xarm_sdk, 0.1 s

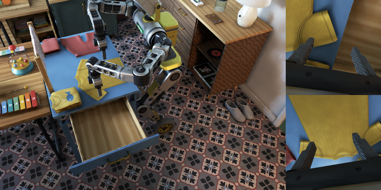R 375 15 962, 0 0 -100, -1 100 0, 78. L 470 223 869, 0 0 -100, -4 100 0, 80. Base. Camera 569 1227 1949, -24 -61 -76, -93 36 0
right.set_servo_cartesian([374.6, 15.3, 961.9, -179.7, 0.2, -179.2])
right.set_gripper_position(601)
left.set_servo_cartesian([469.7, 222.9, 868.7, 179.9, 0.0, -177.8])
left.set_gripper_position(616)
base.move(0.0, 0.0, 0.0)

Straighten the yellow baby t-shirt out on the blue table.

right.set_servo_cartesian([341.3, 46.5, 942.8, -179.8, -0.1, -179.0])
right.set_gripper_position(578)
left.set_servo_cartesian([470.5, 222.5, 858.0, 180.0, 0.1, -177.8])
left.set_gripper_position(593)
base.move(-0.1, 0.0, 0.0)
